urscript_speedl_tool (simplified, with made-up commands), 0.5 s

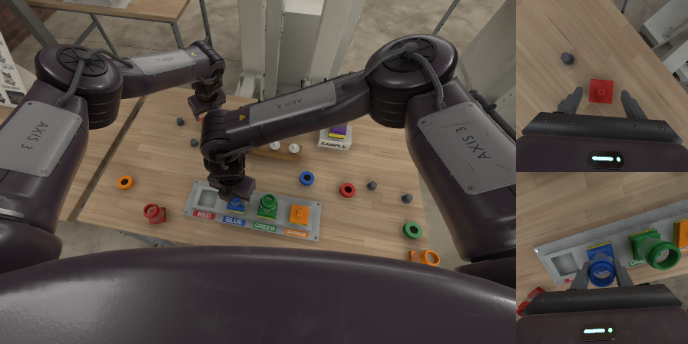R -64 616 245, 0 100 0, 92 0 -39, 43. L -180 623 569, -21 93 31, 84 0 55, 72. Base. Head 2 62. Camera 697, 0 88 47, 100 0 0

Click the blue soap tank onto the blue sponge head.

right: speedl(in_tool([0.000, 0.000, 0.011, -0.01, 0.00, 0.00]), a=5)
right: rq_move(112)
left: speedl(in_tool([0.000, 0.000, 0.000, 0.00, 0.00, 0.00]), a=5)
left: rq_move(88)
set_base([0.000, 0.000, 0.000])
set_head([0.00, 0.00])
